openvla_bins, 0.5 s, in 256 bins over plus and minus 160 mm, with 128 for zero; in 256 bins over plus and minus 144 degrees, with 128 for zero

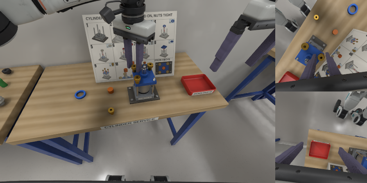R 316 -90 370, 0 64 77, -98 15 -13, 128. L -14 -101 449, 0 64 77, -81 -44 37, 33. Base. Head 0 50. Camera 424, 0 -64 -77

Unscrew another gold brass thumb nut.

128 128 128 128 128 128 255 128 129 129 128 130 130 0 128 128 128 128 128
